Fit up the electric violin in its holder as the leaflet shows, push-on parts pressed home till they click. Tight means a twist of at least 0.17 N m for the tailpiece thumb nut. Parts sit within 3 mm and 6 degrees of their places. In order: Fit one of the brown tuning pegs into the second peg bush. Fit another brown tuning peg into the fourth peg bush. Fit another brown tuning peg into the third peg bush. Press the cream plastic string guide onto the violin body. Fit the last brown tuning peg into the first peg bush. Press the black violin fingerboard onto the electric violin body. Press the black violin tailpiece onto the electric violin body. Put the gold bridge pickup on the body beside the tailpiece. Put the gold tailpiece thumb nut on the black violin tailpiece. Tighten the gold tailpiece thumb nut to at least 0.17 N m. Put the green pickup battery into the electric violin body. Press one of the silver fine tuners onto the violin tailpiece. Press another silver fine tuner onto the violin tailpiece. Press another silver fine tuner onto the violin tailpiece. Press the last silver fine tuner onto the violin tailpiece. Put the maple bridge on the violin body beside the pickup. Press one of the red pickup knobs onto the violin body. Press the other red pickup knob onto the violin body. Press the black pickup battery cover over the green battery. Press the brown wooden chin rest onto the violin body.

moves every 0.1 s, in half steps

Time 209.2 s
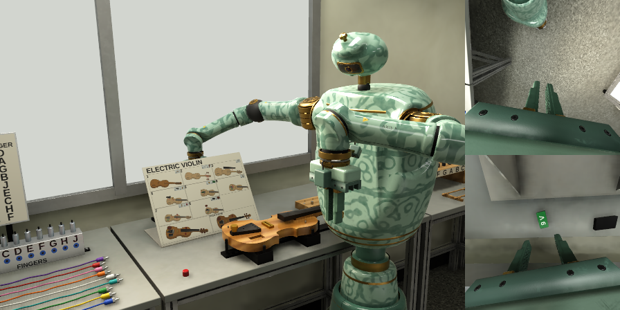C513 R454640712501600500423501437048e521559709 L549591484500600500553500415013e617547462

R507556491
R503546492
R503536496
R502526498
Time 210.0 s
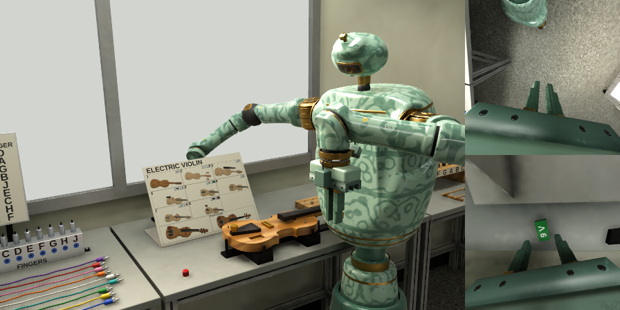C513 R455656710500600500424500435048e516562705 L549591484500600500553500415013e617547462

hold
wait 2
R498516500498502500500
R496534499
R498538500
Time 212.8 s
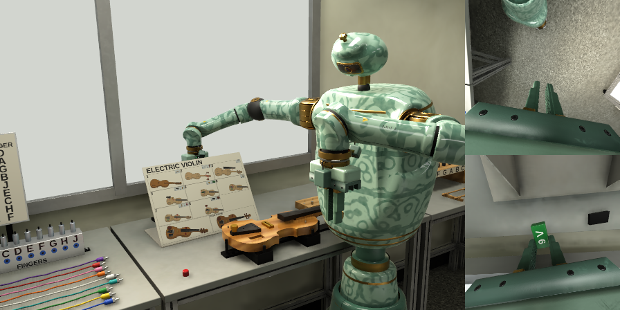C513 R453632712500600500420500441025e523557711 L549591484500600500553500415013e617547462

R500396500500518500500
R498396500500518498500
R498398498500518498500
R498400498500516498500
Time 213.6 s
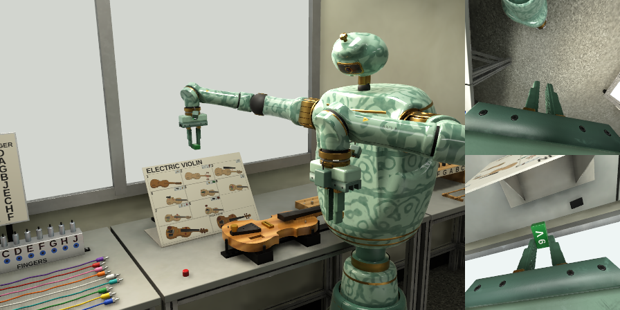C513 R453592713499600500410499457025e524552712 L549591484500600500553500415013e617547462

R500488500
hold
hold
R513494476
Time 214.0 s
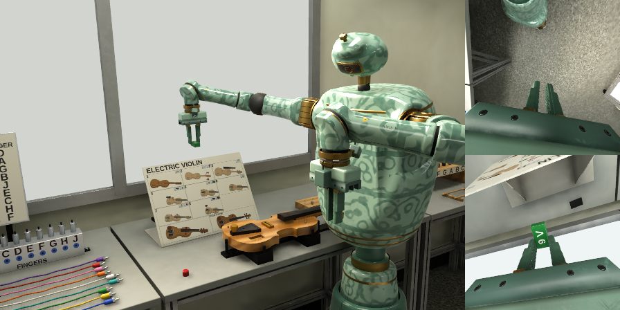C513 R453591712500600500409500458025e524552711 L549591484500600500553500415013e617547462

R525488449
R538490427
R547498408
R551506396
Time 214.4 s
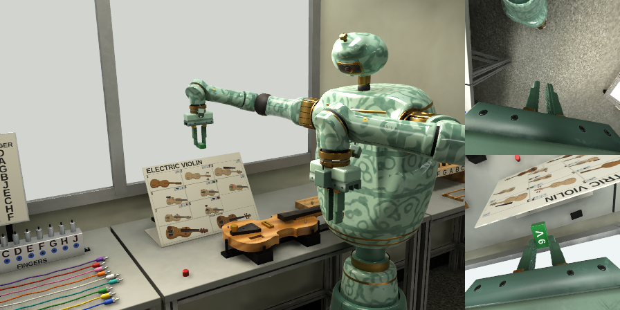C513 R462589695499600501410500457025e528553714 L549591484500600500553500415013e617547462

R551510392
R554512390
R554512388
R554512388498496500500
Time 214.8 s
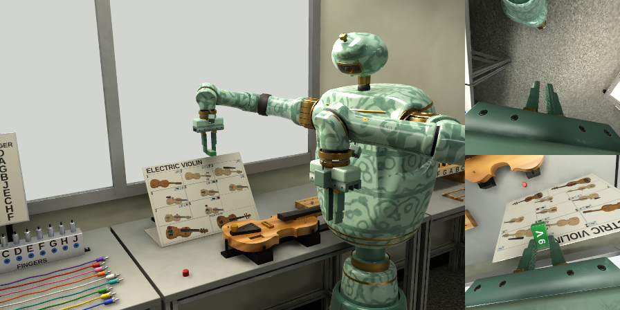C513 R473592672499600501410500457025e529554715 L549591484500600500553500415013e617547462

R552512388498488500500
R552512390496472497500
R554512390496456497500e457488472
R554514390498446498500
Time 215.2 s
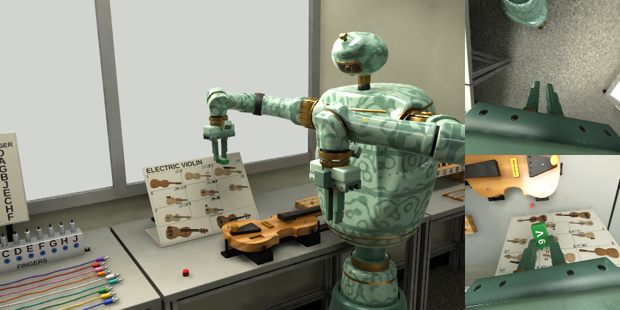C513 R483595649500600501422500437025e522552710 L549591484500600500553500415013e617547462

R554516390498440500500e446476456 Le500498498
R551526394498436498500e441480447
R548534400498434498500e441484443
R545552407496434497500
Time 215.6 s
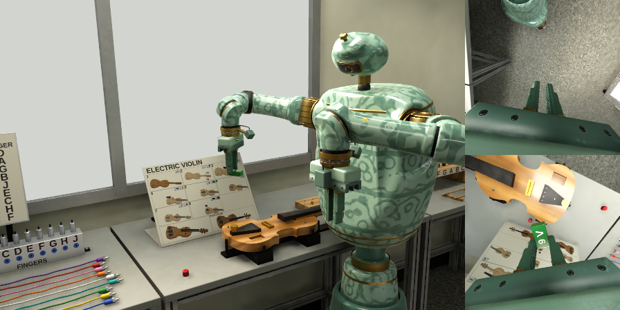C513 R493600630500600501454501411025e510548699 L549591484500600500553500415013e617547462

R540562417496434499500
R539574425498434500500
R536582426498432500500
R536586426498434498500
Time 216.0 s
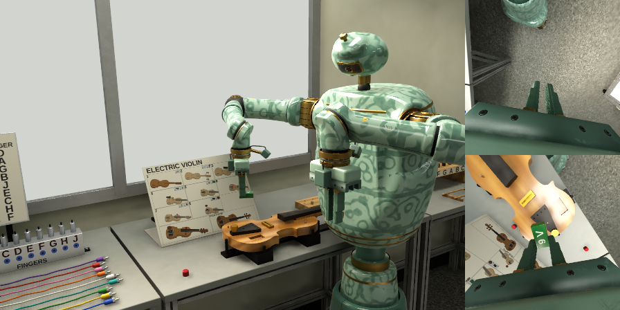C513 R501618611500600501507501400025e499551684 L549591484500600500553500415013e617547462

R534586428498440498500
R531582434496448499500
R528574443496456499500
R520564458498468500500
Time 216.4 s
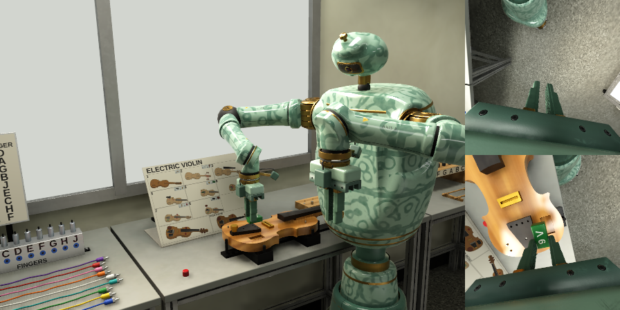C513 R507635598500600501542500409025e492559667 L549591484500600500553500415013e617547462

R512554471498478500500
R508540487
R503524496
R500512498
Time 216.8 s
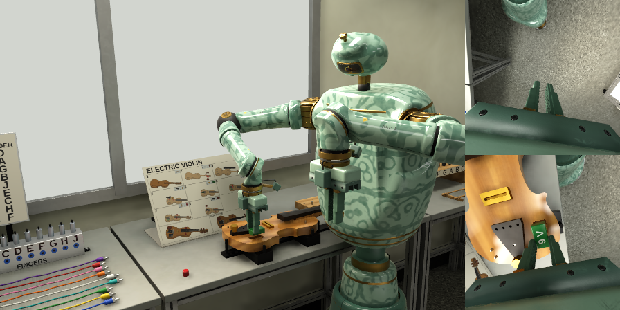C513 R508642595500600500548500412025e491564661 L549591484500600500553500415013e617547462

R500506500
hold
hold
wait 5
R502502500500500502500
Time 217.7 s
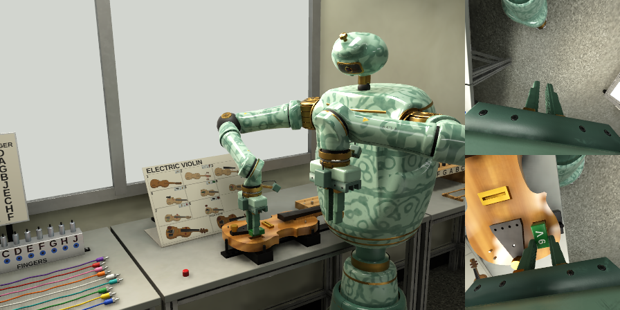C513 R508643595500600500548500412025e492565661 L549591484500600500553500415013e617547462

R500506498
R500508498500500502500
R500508500
R500510502
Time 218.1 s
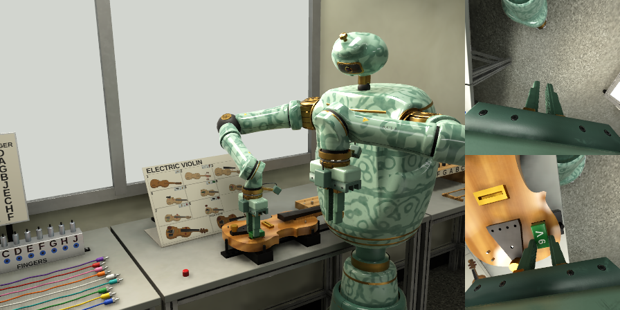C513 R508645595499600500548500412025e492566660 L549591484500600500553500415013e617547462

R500510502
R502510500
R502510500
R502510500
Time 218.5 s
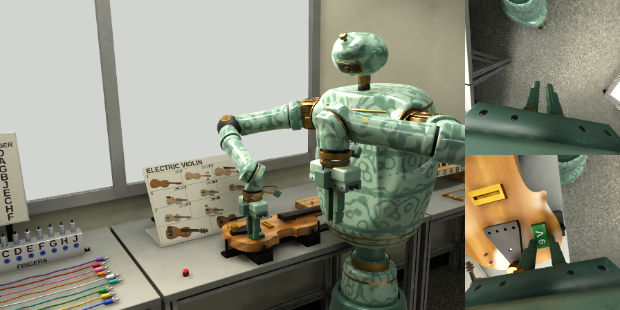C513 R508647595499600500548500412025e492567660 L549591484500600500553500415013e617547462

R500510500
R500508500
R500498500
hold
